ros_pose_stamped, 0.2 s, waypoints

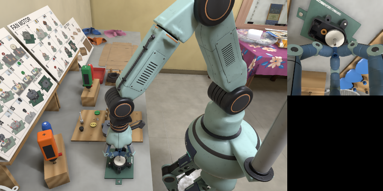R 384 120 86, 0 0 -100, 1 100 0, 9, tips 0 -13 132, 11 6 132, -11 6 132. Base. Camera 357 527 671, -9 -80 -60, -100 5 8
pose: {position: {x: 0.3841, y: 0.1199, z: 0.0860}, orientation: {x: 0.006, y: 1.000, z: -0.001, w: 0.001}}
gripper: {position: 0.0094}
thumb: {thumb_x: 0.0000, thumb_y: -0.0129, thumb_z: 0.1316}
index: {index_x: 0.0113, index_y: 0.0063, index_z: 0.1321}
middle: {middle_x: -0.0108, middle_y: 0.0059, middle_z: 0.1323}
base: {forward: 0.0000, left: 0.0000, turn_left: 0.000}

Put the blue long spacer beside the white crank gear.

pose: {position: {x: 0.3841, y: 0.1199, z: 0.0610}, orientation: {x: 0.001, y: 1.000, z: -0.002, w: -0.002}}
gripper: {position: 0.0000}
thumb: {thumb_x: 0.0000, thumb_y: -0.0114, thumb_z: 0.1309}
index: {index_x: 0.0068, index_y: 0.0038, index_z: 0.1293}
middle: {middle_x: -0.0064, middle_y: 0.0043, middle_z: 0.1296}
base: {forward: 0.0006, left: 0.0001, turn_left: 0.000}
